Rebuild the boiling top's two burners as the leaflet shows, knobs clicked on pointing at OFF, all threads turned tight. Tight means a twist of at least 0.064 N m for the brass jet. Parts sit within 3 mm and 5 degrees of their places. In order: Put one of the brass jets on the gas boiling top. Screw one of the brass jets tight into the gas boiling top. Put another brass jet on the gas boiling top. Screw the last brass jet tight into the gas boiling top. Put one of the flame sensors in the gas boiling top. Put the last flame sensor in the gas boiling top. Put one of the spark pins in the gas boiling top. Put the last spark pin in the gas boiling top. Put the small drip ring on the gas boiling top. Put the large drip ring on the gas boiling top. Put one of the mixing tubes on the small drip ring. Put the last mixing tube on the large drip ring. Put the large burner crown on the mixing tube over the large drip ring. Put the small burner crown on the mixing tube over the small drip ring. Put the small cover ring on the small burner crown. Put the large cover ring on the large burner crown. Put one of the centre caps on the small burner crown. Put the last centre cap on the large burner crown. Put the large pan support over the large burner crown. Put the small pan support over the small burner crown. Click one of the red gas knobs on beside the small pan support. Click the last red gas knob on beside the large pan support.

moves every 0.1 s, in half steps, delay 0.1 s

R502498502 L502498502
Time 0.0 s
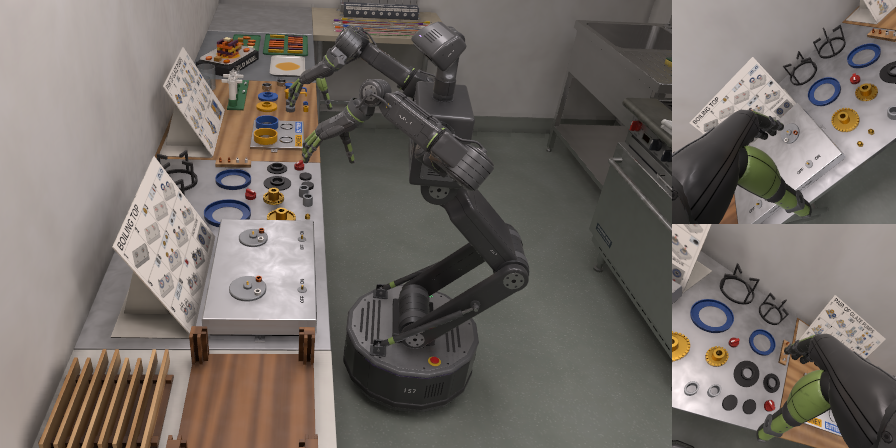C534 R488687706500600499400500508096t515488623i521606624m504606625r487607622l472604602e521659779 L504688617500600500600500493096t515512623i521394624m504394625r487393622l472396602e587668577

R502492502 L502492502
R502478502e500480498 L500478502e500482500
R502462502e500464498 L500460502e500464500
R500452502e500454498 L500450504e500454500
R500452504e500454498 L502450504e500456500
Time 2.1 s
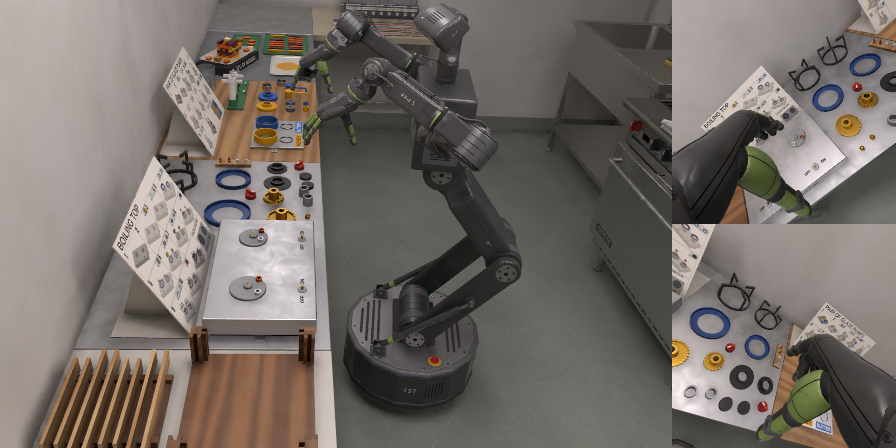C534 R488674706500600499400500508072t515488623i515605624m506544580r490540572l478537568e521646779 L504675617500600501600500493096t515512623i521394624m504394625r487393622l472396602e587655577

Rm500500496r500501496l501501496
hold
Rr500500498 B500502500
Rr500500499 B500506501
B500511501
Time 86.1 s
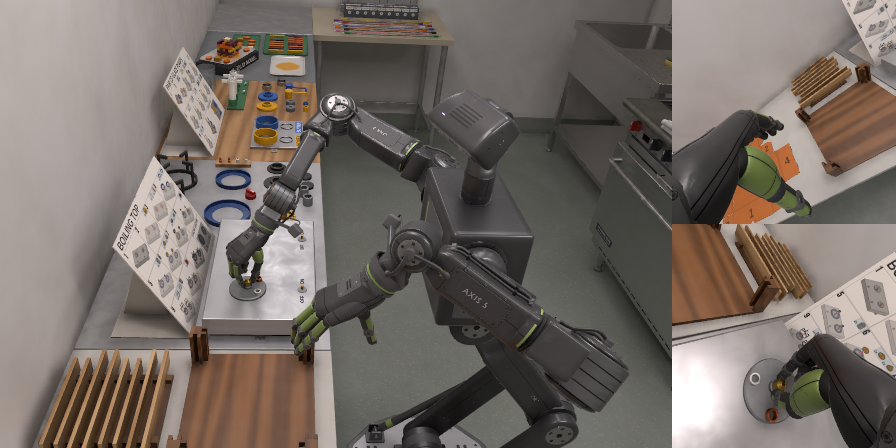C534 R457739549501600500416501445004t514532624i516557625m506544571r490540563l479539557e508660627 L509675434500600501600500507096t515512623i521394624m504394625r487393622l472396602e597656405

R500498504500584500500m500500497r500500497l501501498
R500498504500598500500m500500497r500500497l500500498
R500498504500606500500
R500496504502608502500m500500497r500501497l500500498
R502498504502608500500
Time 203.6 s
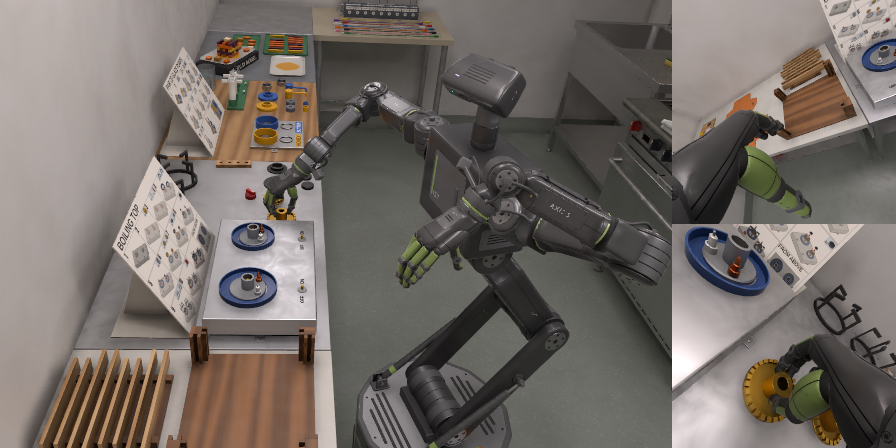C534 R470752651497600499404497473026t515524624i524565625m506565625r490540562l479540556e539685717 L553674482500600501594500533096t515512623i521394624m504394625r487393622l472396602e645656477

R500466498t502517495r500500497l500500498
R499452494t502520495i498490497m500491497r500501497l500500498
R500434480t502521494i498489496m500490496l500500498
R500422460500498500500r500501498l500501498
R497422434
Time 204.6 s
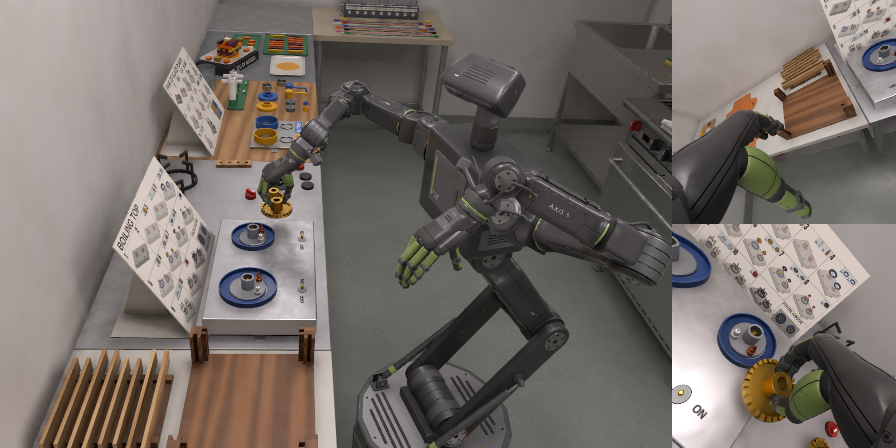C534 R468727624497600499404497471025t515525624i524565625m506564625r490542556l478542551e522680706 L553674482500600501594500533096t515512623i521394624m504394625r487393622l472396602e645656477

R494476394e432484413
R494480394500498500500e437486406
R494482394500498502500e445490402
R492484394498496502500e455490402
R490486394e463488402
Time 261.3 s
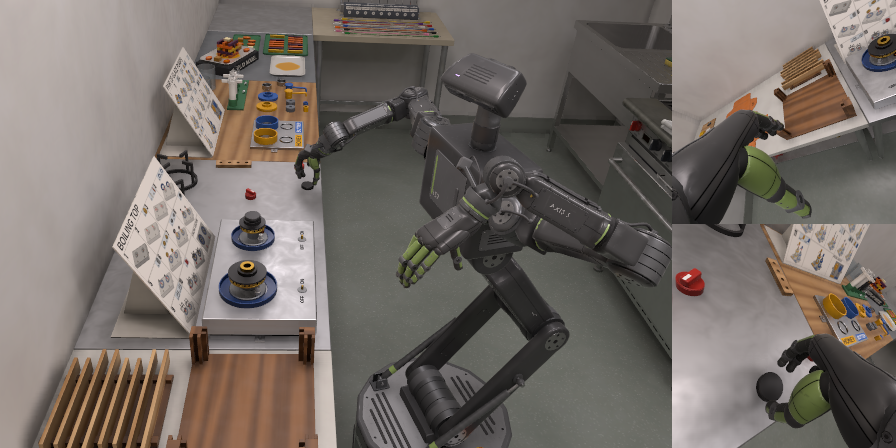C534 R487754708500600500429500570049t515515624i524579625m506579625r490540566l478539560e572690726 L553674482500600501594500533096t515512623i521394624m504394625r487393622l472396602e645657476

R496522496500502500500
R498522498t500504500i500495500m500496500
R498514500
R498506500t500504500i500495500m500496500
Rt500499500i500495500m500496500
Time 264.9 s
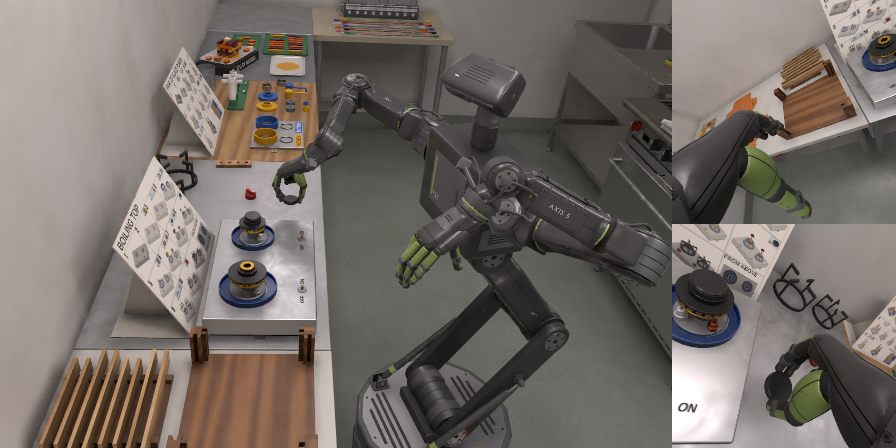C534 R476731636499600500403499523037t515518624i524569626m507570625r490542556l478541551e521673704 L553674482500600500594500533096t515512623i521394624m504394625r487393622l472396602e645657476

R485466399498478500500
R485466399498480500500
R487468401500480500500
R485470401500478502500
R483470401498478502500
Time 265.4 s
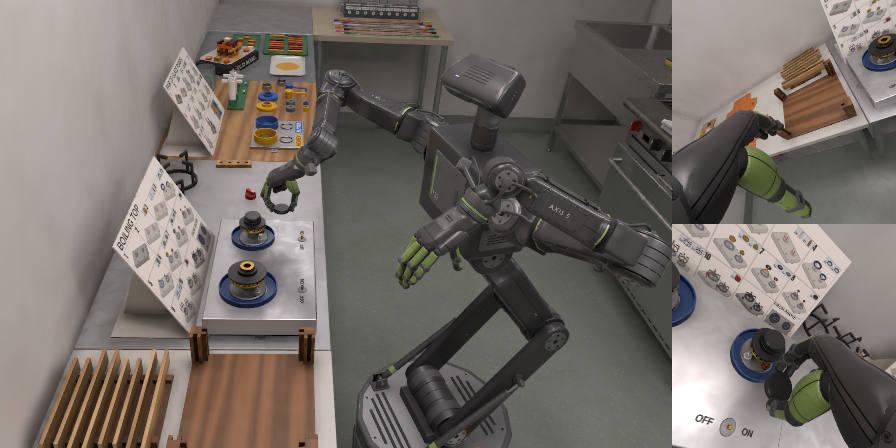C534 R472722609499600500400499504037t515518624i524569626m507570625r490542556l478541551e507665684 L553674482500600501594500533096t515512623i521394624m504394625r487393622l472396602e645657476

R483472401498478500500
R483476401498480500500
R481480400498480500500e482486415
R479486400500480502500
R475492400500480502500
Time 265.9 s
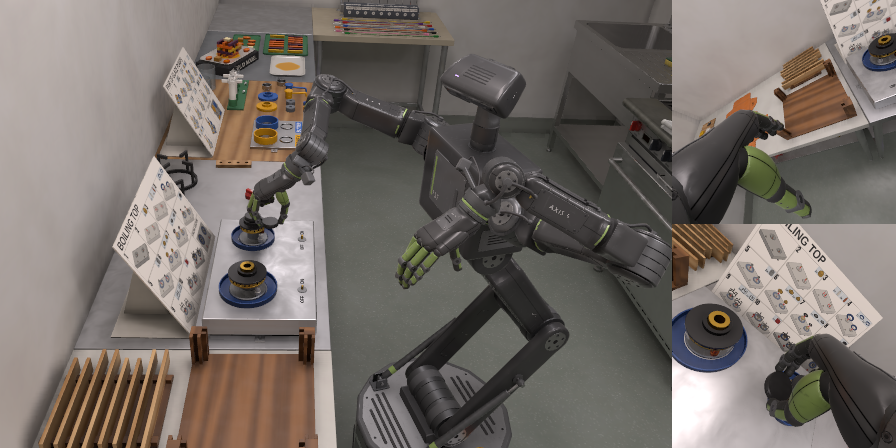C534 R467716581500600500401500484037t515518624i524569626m507570625r490542556l478541551e500661662 L553675482500600501594500533096t515512623i521394624m504394625r487393622l472396602e645657476

R473502402498480500500
R470514409498484500500
R467522417498486502500
R473524439498490502500
R482522462
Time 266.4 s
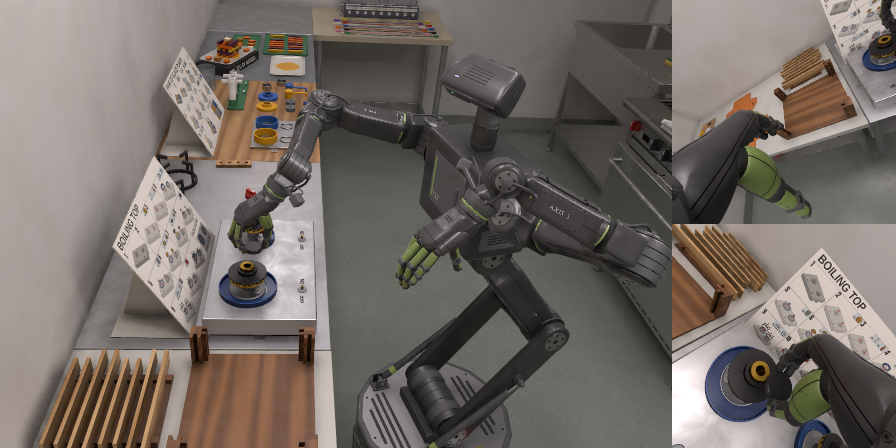C534 R459718555499600500405500467037t515518624i524569626m507570625r490542556l478541551e498664639 L553675482500600501594500533096t515512623i521394624m504394625r487393622l472396602e645656476

R490512483
Rt500511498i500494498r500501499
Rt500510499i500495499m499495499
Rt501511498i499494498
Rt501514498i499494499m500494498
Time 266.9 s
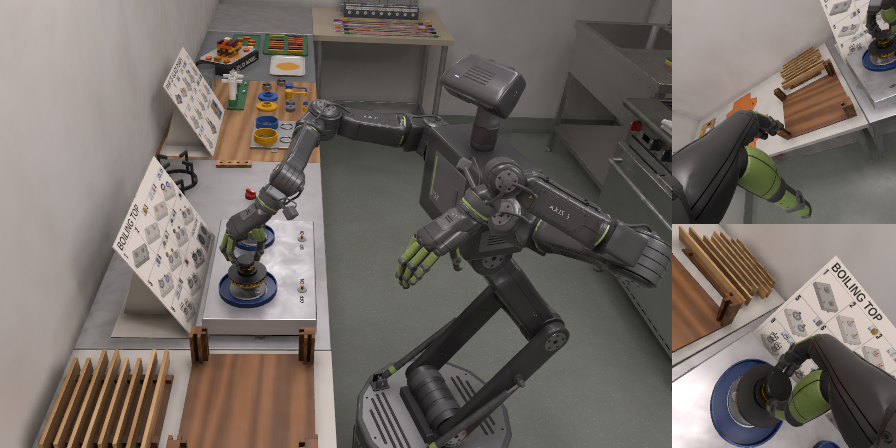C534 R457722549499600499406499466037t515518624i524569626m506570625r490543556l478541551e498667633 L553674482500600501594500533096t515512623i521394624m504394625r487393622l472396602e645656476

R502502502502500502500
R506508501506500503500t501513498
R506510501506500503500
R504506504
R502504504
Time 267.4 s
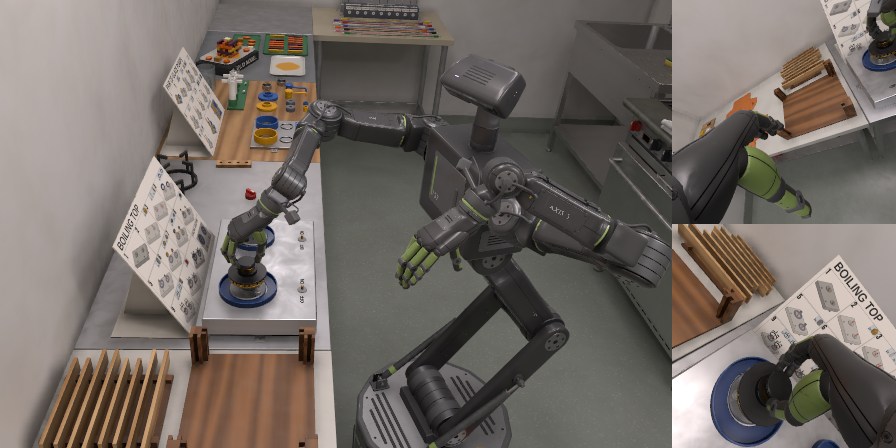C534 R457723549497600503406498466036t515518624i524569626m506570625r490543556l478541551e499667632 L553675482500600501594500533096t515512623i521394624m504394625r487393622l472396602e645656476

R500504504
hold
R502502502
hold
hold
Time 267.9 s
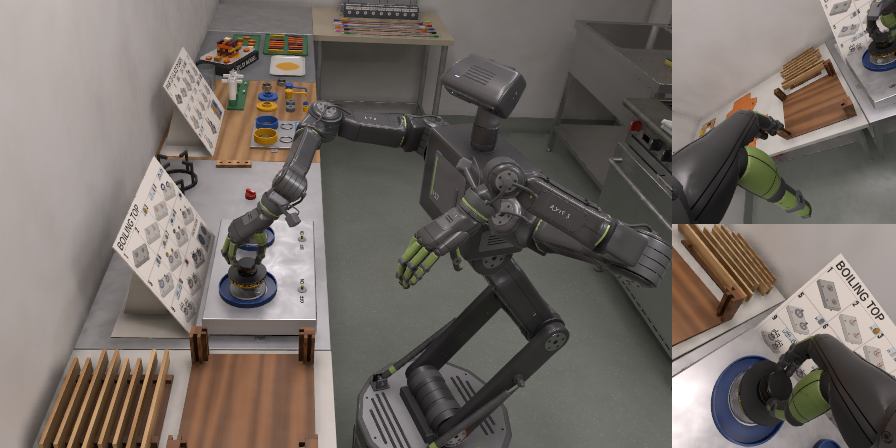C534 R457724549497600503406498466036t515519624i524569626m506571625r490543556l478541551e499668632 L553675482500600501594500533096t515512623i521394624m504394625r487393622l472396602e645656476

R502502504
R502504504
hold
hold
hold
R500492504
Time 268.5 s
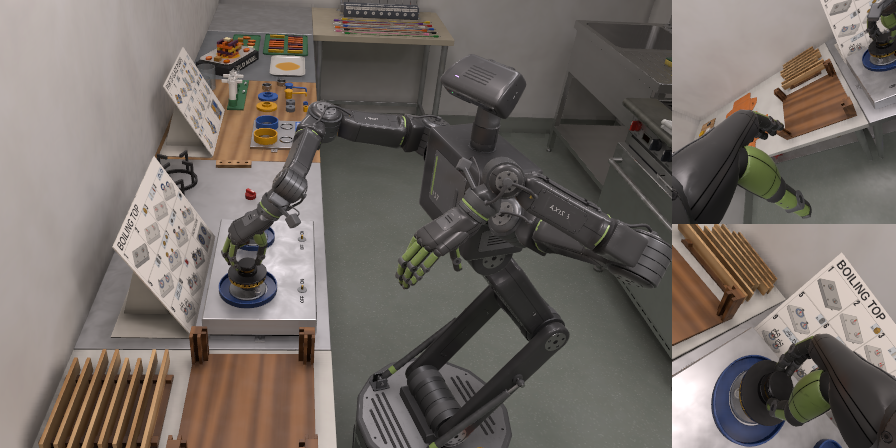C534 R457725549497600503406498466036t515519624i524569626m506570625r490543556l478541551e499668632 L553675482500600501594500533096t515512623i521394624m504394625r487393622l472396602e645656476

R500486504
hold
hold
R500494502
hold
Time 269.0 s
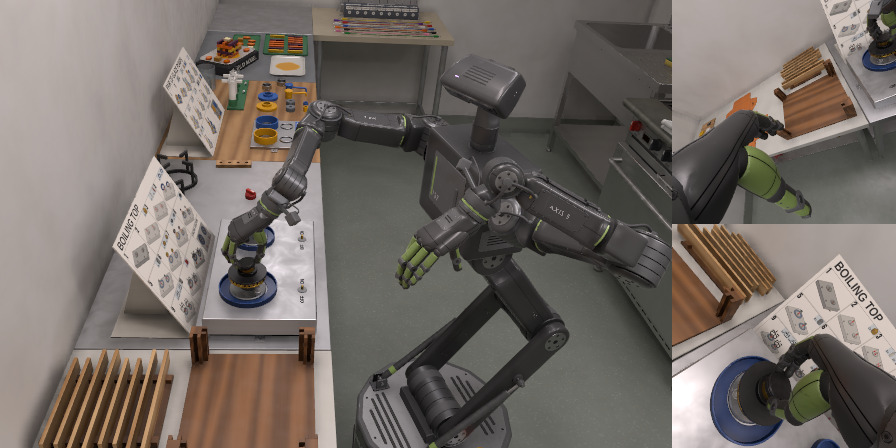C534 R457724549497600503406498466034t515520624i524568626m506570625r490543556l478541551e499667632 L553675482500600501594500533096t515512623i521394624m504394625r487393622l472396602e645656476

hold
R502498504499500508500
R506498503500500516500
R508496503500500522500
R510498503499498526500t500508499i499493499m500496500
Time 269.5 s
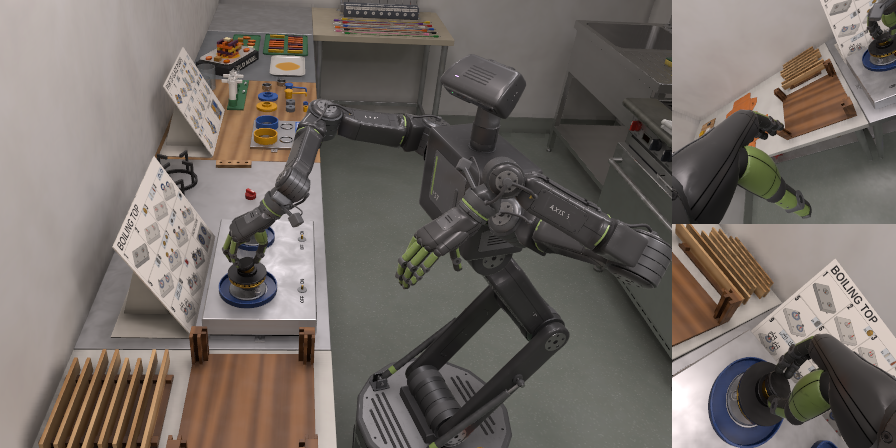C534 R457723549491600503406493466026t516524624i524566625m506566624r490543556l478541551e499667632 L553675482500600501594500533096t515512623i521394624m504394625r487393622l472396602e645656476

R510500501498498522500t500506499
R508500501500500516500t500505499i499495499m500496500
R504502502499500510500t499500500i500498500m500498500r500500501
R504502504t500499501i500498500r500499502l500500502
Rt500499501i500498500m500499501r500499502l500499502
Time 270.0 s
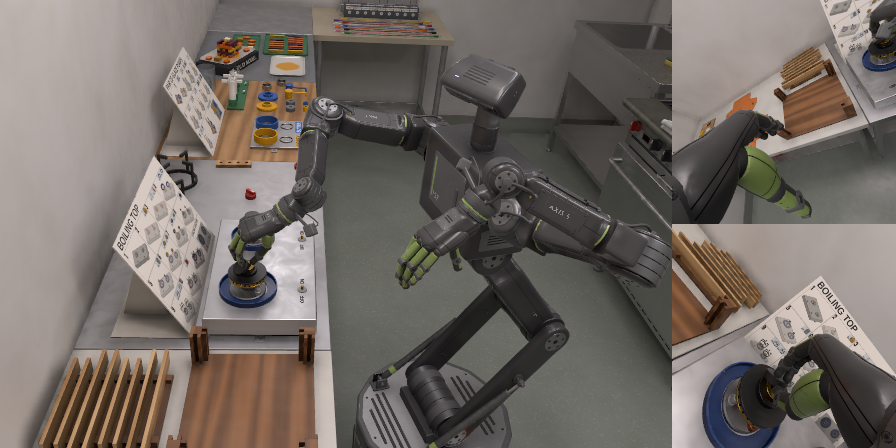C534 R458723549474596502409476465011t516534622i523559624m506561624r490543556l478541551e499666632 L553675482500600501594500533096t515512623i521394624m504394625r487393622l472396602e645656476

Rt500501500i500497499m500498500r500499502
R500498502500500500500t500502500i500496500m500497500l501499501
Rr500500501l501500501
Rt500502500i500496500
Rt500502500i500496499m500497500
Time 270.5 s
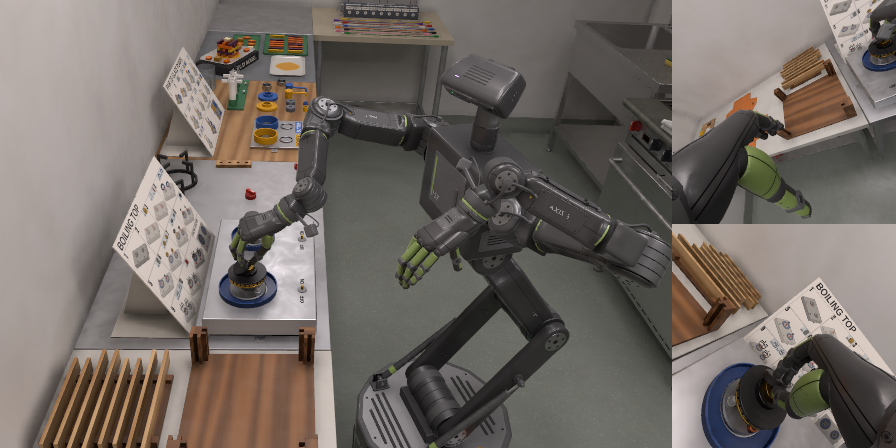C534 R458723549473596502410475465009t516534623i523557625m506559624r490542559l479540553e499666632 L553675482500600501594500533096t515512623i521394624m504394625r487393622l472396602e645656476

Rt500502500
Ri499496499
R502496504
R502490504500500496500i499497499
R500488504499500490500i500499500m500499500
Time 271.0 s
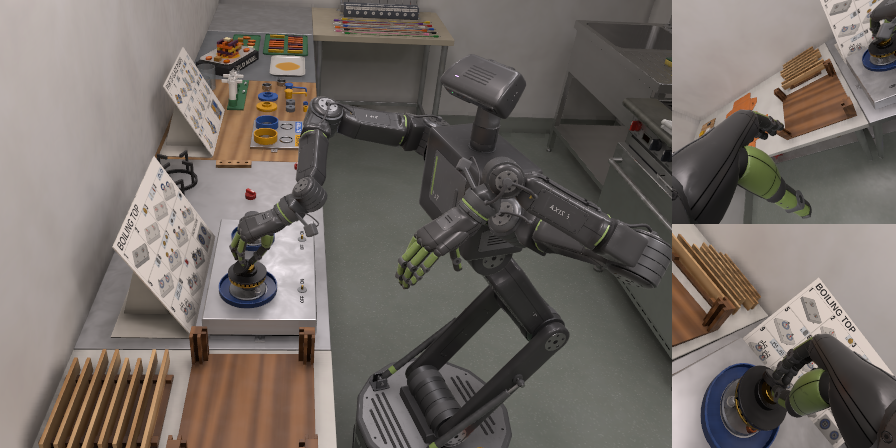C534 R458723549473596502410475465006t516536623i523555625m506557625r490542559l479541554e499665632 L553675482500600501594500533096t515512623i521394624m504394625r487393622l472396602e645656476

R496490504498500484500t500499500i501502500m500502500
R495492507497500476500t500496500i501505500m500504500
R493494507499500470500t500487501i500515501m500513501r500500502l500500502
R494494505497500474500t499480501i500522501m500520501l500499504
R498496502498500480500t499484501l500499504
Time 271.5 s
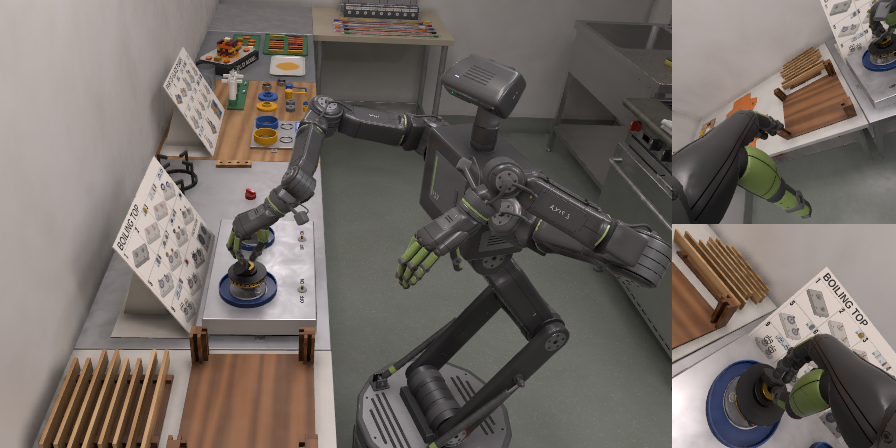C534 R458721549490600501407491466016t516531623i524561625m506562625r490542560l479541554e499665634 L553675482500600501594500533096t515512623i521394624m504394625r487393622l472396602e645656476

R500496504499500488500m500509500r500500502l500499503
hold
Rr500500502l500500501
R500498502r500500502l501500501
hold
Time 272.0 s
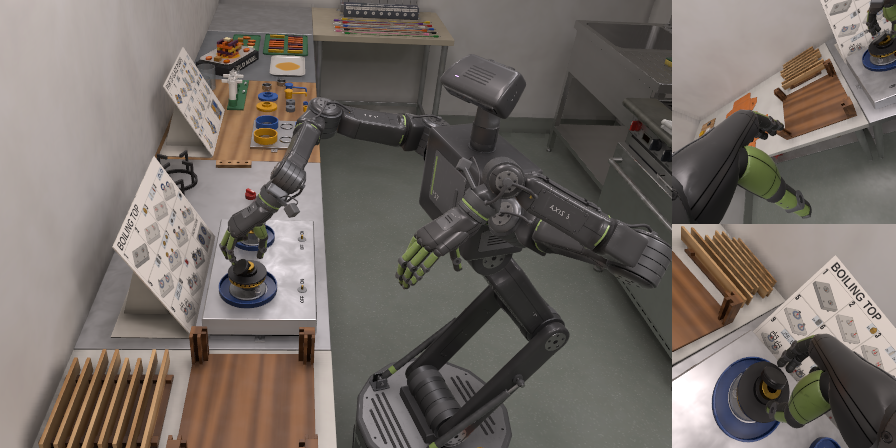C534 R458721549500600500406500465048t515515624i524578626m507579626r490542563l478539559e499666634 L553675482500600501594500533096t515512623i521394624m504394625r487393622l472396602e645656476

hold
R502488504500504500500r500499501
R501478508500508500500
R492472519500518500500
R482468534500528500500r500499501
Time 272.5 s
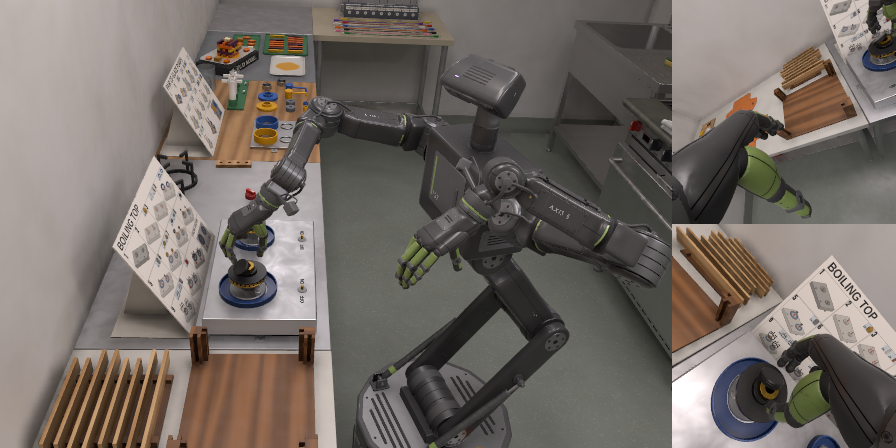C534 R457719550500600500405500468049t515515624i524578626m507579626r490541565l479539559e499665634 L553675482500600501594500533096t515512623i521394624m504394625r487393622l472396602e645656476

R474456551500534500500
R473450561500534500500
R480458555500526500500
R489474542500518500500
R496488521
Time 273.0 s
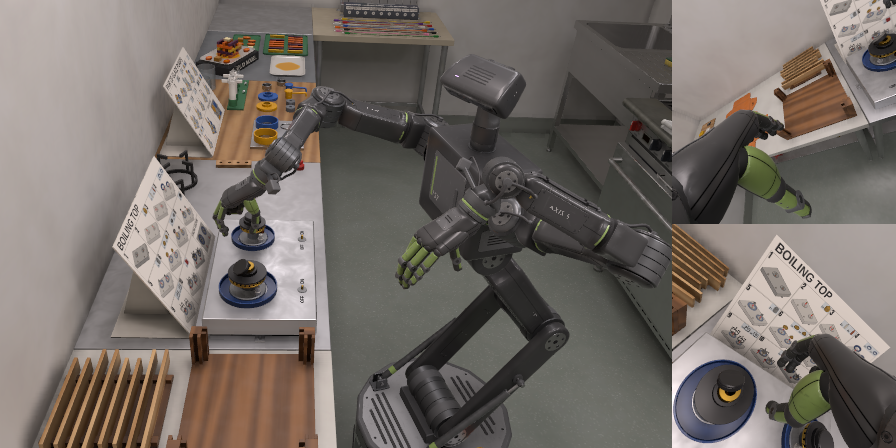C534 R451709562500600499400500495049t515515624i524578626m507579626r490540566l479539559e500660638 L553674482500600501594500533096t515512623i521394624m504394625r487393622l472396602e645656476

hold
R502498502
R502498502500502500500
hold
hold
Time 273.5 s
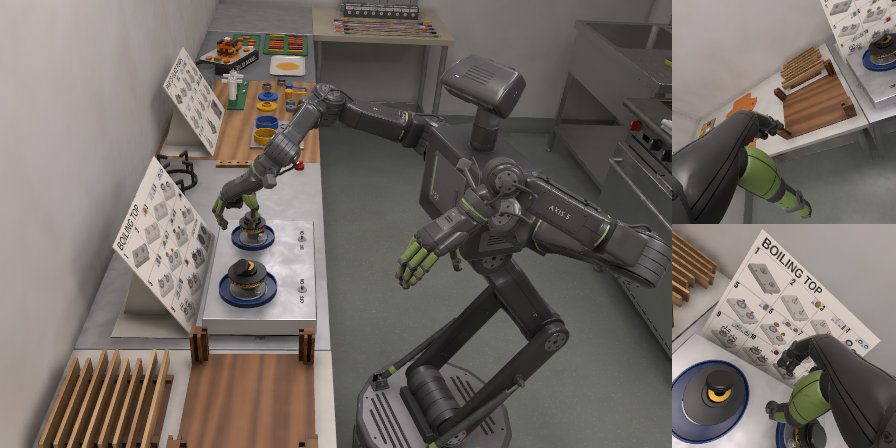C534 R451707564500600500400500499049t515515624i524578626m507579626r490540566l479539559e500659639 L553675482500600501594500533096t515512623i521394624m504394625r487393622l472396602e645657476

hold
Rt500497501i499505501m499496498
Rt500489501i496513501m498480487
Rt500480500i494521499m499468468
Rt501478498i494521497m501474459
Rt500484497i495513497m501487469
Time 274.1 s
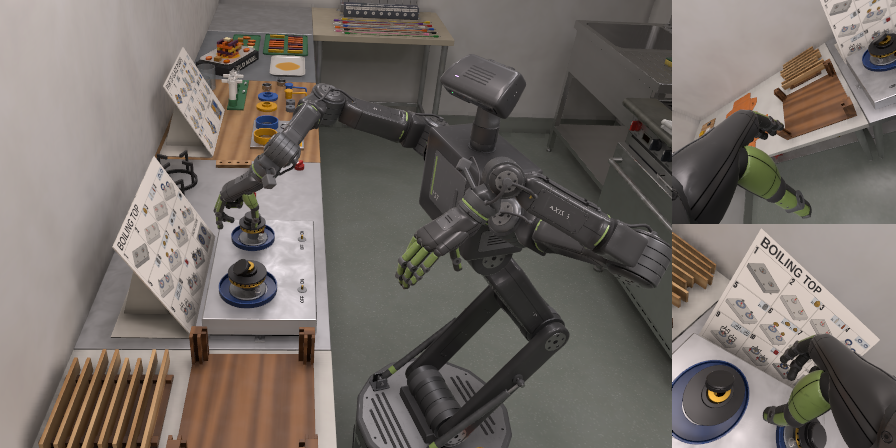C534 R451707564500600500400500500056t515504626i520592627m505556609r490540566l479539559e500659639 L553675482500600501594500533096t515512623i521394624m504394625r487393622l472396602e645657476

Rt500492498
Rm500498493
Rm500500495
hold
hold
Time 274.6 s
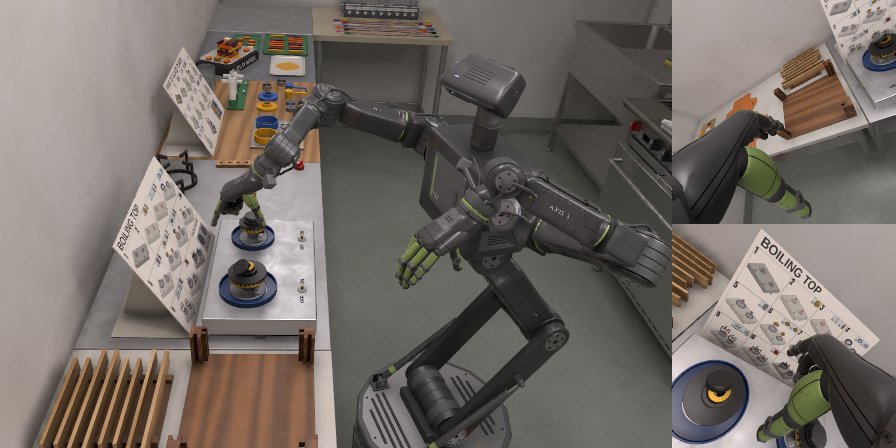C534 R451707564500600500400500500072t515488623i515605624m506543576r490540566l479539559e500659639 L553675482500600501594500533096t515512623i521394624m504394625r487393622l472396602e645657476

B500502500
B500509500
B499519500
B498530499
B498539499
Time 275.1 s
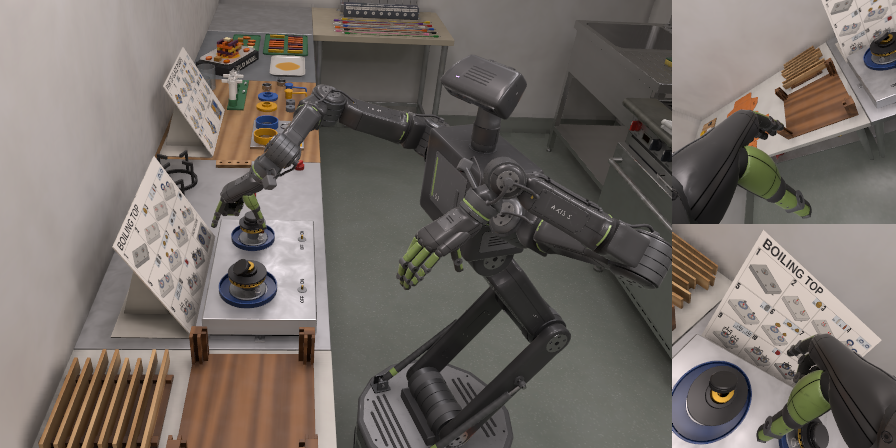C534 R451707562501600499400501500072t515488623i515605624m506544574r490540566l479539559e501659635 L554674480500600500594500533096t515512623i521394624m504394625r487393622l472396602e646657473

B498546499
B498551500
B498555499
B497556499
B497557499
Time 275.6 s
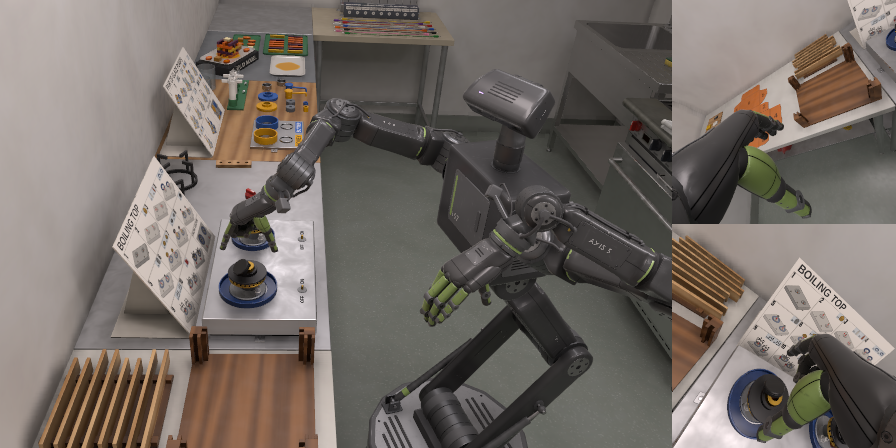C534 R461707538500600500400500500072t515488623i515605624m506544574r490540566l479539559e510659612 L563675455500600501595500533096t515512623i521394624m504394625r487393622l472396602e655657449

B497555499
B498550499
B498544500
B498537500
B499529499
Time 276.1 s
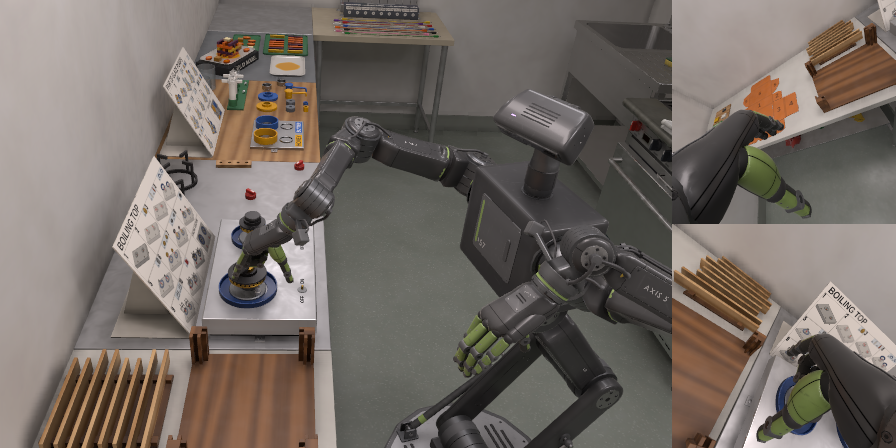C534 R472707511500600500400500500072t515488623i515605624m506544574r490540566l479539559e521659586 L573675428500600501595500532096t515512623i521394624m504394625r487393622l472396602e665656423

B500520499
B500510500
hold
hold
hold
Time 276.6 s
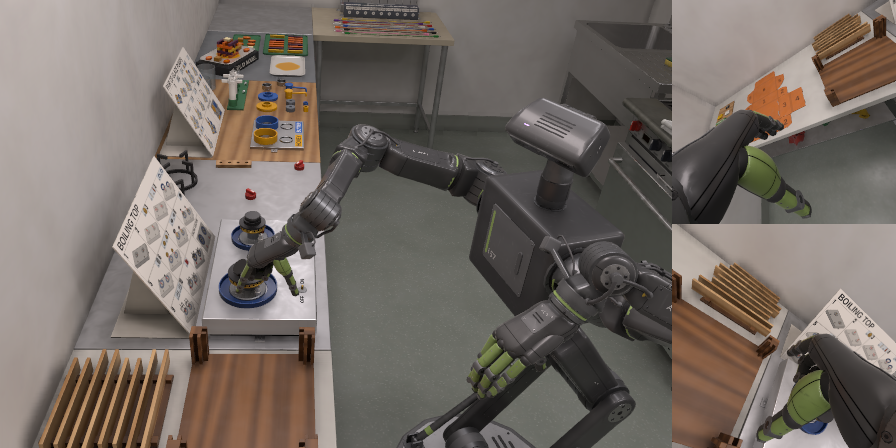C534 R474707503500600500400500500072t515488623i515605624m506544574r490540566l479539559e524659578 L576675420500600501595500532096t515512623i521394624m504394625r487393622l472396602e668656414

hold
hold
hold
hold
hold
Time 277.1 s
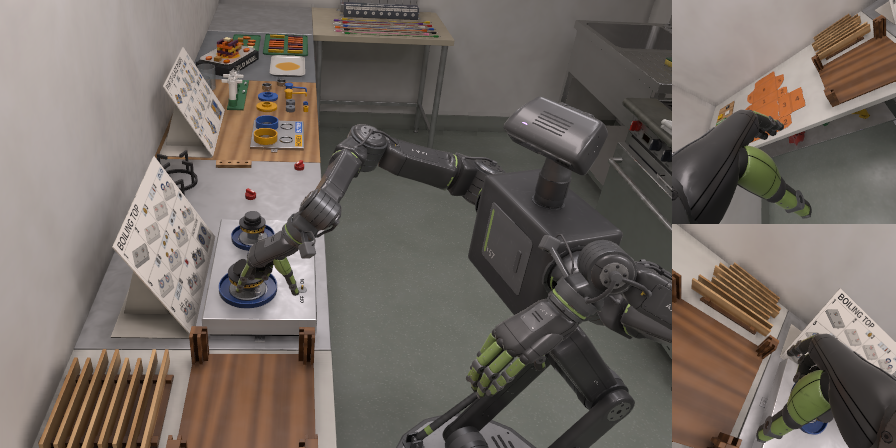C534 R475707503500600500400500500072t515488623i515605624m506544574r490540566l479539559e524659577 L576675420500600501595500532096t515512623i521394624m504394625r487393622l472396602e668657414

R500498504
hold
hold
R502498502
hold
